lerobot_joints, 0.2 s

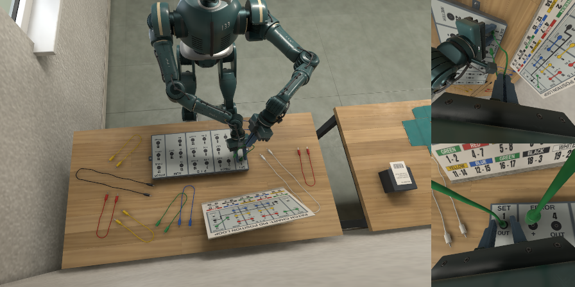R joints 73 -6 -92 57 41 -60 64, 619 104 59, 61 13 -78, 21 -98 0, 30. L joints 92 34 -79 79 92 -70 140, 614 109 267, 36 -40 -84, 93 17 31, 3. Torso joints 369. Base. Camera 948 -109 1243, -33 8 -94, 11 99 4
{"right_j1.pos": 73.2, "right_j2.pos": -5.7, "right_j3.pos": -92.1, "right_j4.pos": 56.7, "right_j5.pos": 41.0, "right_j6.pos": -59.5, "right_j7.pos": 64.3, "right_grip.pos": 27, "left_j1.pos": 92.2, "left_j2.pos": 34.0, "left_j3.pos": -79.1, "left_j4.pos": 78.8, "left_j5.pos": 91.6, "left_j6.pos": -69.6, "left_j7.pos": 140.5, "left_grip.pos": 3, "t1.pos": 369.3, "forward.pos": 0.0, "left.pos": 0.0, "turn_left.pos": 0.0}

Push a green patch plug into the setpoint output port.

{"right_j1.pos": 74.1, "right_j2.pos": -3.8, "right_j3.pos": -91.6, "right_j4.pos": 61.6, "right_j5.pos": 40.7, "right_j6.pos": -62.3, "right_j7.pos": 66.0, "right_grip.pos": 34, "left_j1.pos": 92.1, "left_j2.pos": 34.1, "left_j3.pos": -79.1, "left_j4.pos": 78.9, "left_j5.pos": 91.5, "left_j6.pos": -69.6, "left_j7.pos": 140.5, "left_grip.pos": 5, "t1.pos": 369.4, "forward.pos": 0.1, "left.pos": 0.1, "turn_left.pos": 0.0}
